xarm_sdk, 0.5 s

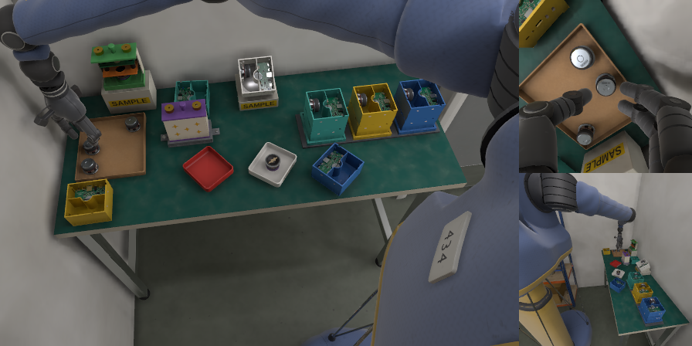R 949 -397 74, 1 -1 -100, 95 -32 1, 40, tips 0 -32 176, 15 31 178, -15 31 178. Base. Camera 286 126 980, 15 -50 -85, -96 -27 -1
arm.set_servo_cartesian([948.7, -397.0, 73.9, 179.4, 0.4, 71.1])
arm.set_gripper_position(223)
arm.move_thumb(0.0, -31.8, 176.2)
arm.move_index(15.2, 30.7, 177.8)
arm.move_middle(-15.2, 30.7, 177.8)
base.move(0.0, 0.0, 0.0)

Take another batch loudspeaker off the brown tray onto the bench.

arm.set_servo_cartesian([948.1, -395.1, 51.4, 179.5, 0.4, 71.1])
arm.set_gripper_position(225)
arm.move_thumb(0.0, -31.8, 176.3)
arm.move_index(15.2, 31.0, 177.8)
arm.move_middle(-15.2, 30.9, 177.9)
